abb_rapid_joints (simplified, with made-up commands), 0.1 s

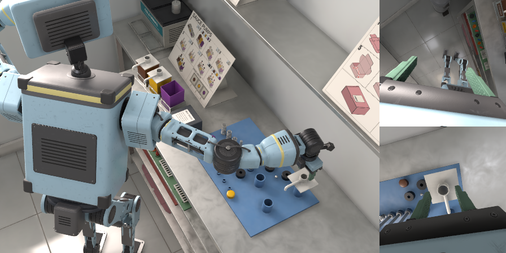R joints 121 113 -92 54 -93 83 -10, 113 -875 166, 9 -12 -99, -75 -66 2, 54. L joints 138 53 -69 118 122 -116 76, 358 244 408, 0 0 -100, 0 -100 0, 110. Torso joints 414. Base. Camera -948 -633 1578, 64 14 -76, 22 -97 1
T_ROB_R: MoveAbsJ [121.2,112.6,-91.6,53.6,-92.9,82.7,-10.3], v10, fine, tool0;
T_ROB_R: g_MoveTo 54.1;
T_ROB_L: MoveAbsJ [137.6,52.5,-68.8,118.2,122.5,-115.5,75.8], v10, fine, tool0;
T_ROB_L: g_MoveTo 110.0;
Set_torso [413.6];
Set_base [0.0,0.0,0.0];

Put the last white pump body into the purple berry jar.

T_ROB_R: MoveAbsJ [122.6,112.1,-97.5,52.6,-90.6,78.8,-10.3], v300, fine, tool0;
T_ROB_L: MoveAbsJ [137.6,52.5,-68.9,118.2,122.5,-115.5,75.7], v10, fine, tool0;
Set_base [-0.1,-0.1,0.0];
